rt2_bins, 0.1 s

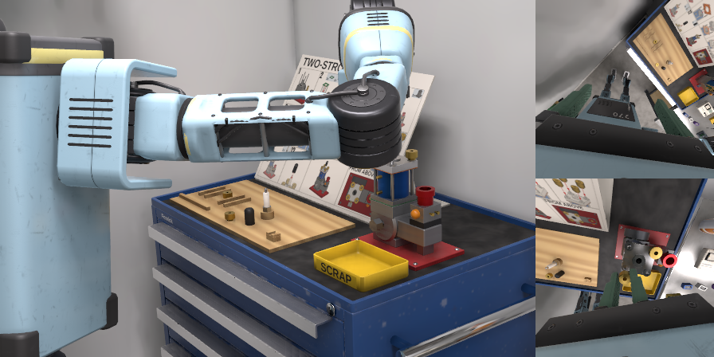R 358 -515 191, 1 1 -100, -20 -98 -1, 19. L 361 -10 478, 0 0 -100, 0 -100 0, 110. Base. Camera -997 -889 558, 88 37 -29, 37 -93 -6

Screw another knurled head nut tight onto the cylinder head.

0 128 128 127 128 128 128 236 128 128 128 128 128 128 0 128 128 128
